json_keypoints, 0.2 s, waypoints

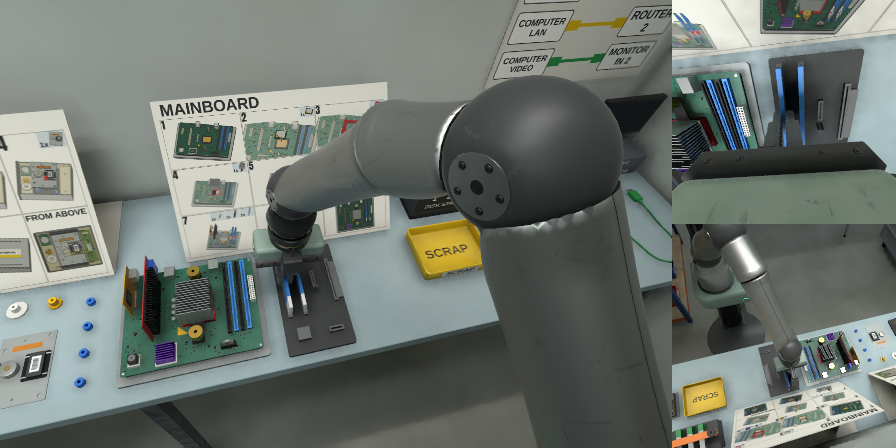R 523 215 31, 1 9 -100, 0 -100 -9, 5. Base. Camera 135 258 668, 60 -20 -78, -24 -97 6
{"arm": {"points": [522.3, 203.6, 150.6, 523.0, 227.3, 32.3, 522.9, 201.9, 29.9]}, "base": [0.0, 0.0, 0.000]}

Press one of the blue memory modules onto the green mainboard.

{"arm": {"points": [522.4, 204.4, 150.7, 523.1, 225.6, 32.1, 523.0, 205.7, 30.3]}, "base": [-0.1, 0.0, 0.000]}
